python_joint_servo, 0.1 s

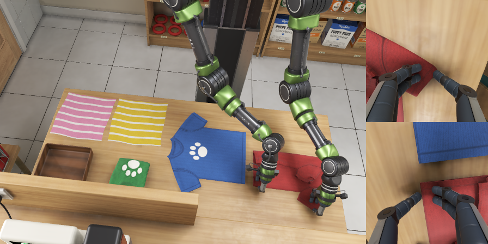R joints -49 26 56 -36 -60 -115, 502 171 17, 0 0 -100, -100 8 0, 20, tips 0 -19 145, 12 18 146, -12 18 146. L joints 23 14 74 22 -53 145, 583 396 18, 0 0 -100, 100 -8 0, 23, tips 0 21 145, 12 -19 147, -12 -19 147. Torso joints 688. Base. Camera 1111 -173 1356, -56 -1 -83, -7 100 4
right.servo_j([-0.847, 0.446, 0.980, -0.628, -1.054, -2.004])
right.gripper.move(0.020)
right.move_thumb(0.000, -0.019, 0.145)
right.move_index(0.012, 0.018, 0.146)
right.move_middle(-0.012, 0.018, 0.146)
left.servo_j([0.395, 0.242, 1.285, 0.377, -0.917, 2.533])
left.gripper.move(0.023)
left.move_thumb(0.000, 0.021, 0.145)
left.move_index(0.012, -0.019, 0.147)
left.move_middle(-0.012, -0.019, 0.147)
torso.move(0.688)
base.move(0.000, 0.000, 0.000)

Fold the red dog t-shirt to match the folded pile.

right.servo_j([-0.847, 0.453, 0.958, -0.633, -1.045, -1.995])
right.gripper.move(0.021)
right.move_index(0.012, 0.018, 0.147)
right.move_middle(-0.012, 0.018, 0.147)
left.servo_j([0.396, 0.247, 1.266, 0.382, -0.907, 2.526])
left.move_middle(-0.012, -0.020, 0.147)
